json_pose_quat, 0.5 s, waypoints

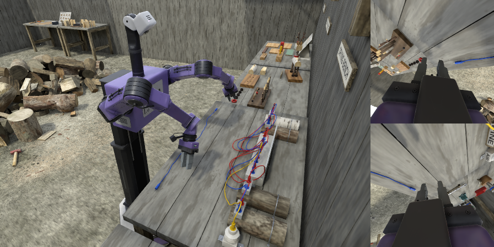R 424 -180 129, 9 -45 -89, 91 -32 26, 28. L 391 594 141, 3 53 -85, -75 -55 -36, 29. Base. Camera 821 -894 883, -41 74 -53, 88 47 -2
{"right": {"position": [0.424, -0.180, 0.129], "rotation": [0.221, 0.809, 0.538, -0.089], "gripper": 0.028}, "left": {"position": [0.391, 0.594, 0.141], "rotation": [0.254, -0.874, 0.401, 0.102], "gripper": 0.029}, "base": [0.000, 0.000, 0.000]}

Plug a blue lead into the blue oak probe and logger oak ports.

{"right": {"position": [0.326, -0.247, 0.109], "rotation": [0.307, 0.647, 0.648, -0.257], "gripper": 0.031}, "left": {"position": [0.290, 0.607, 0.108], "rotation": [0.298, -0.697, 0.588, 0.283], "gripper": 0.032}}
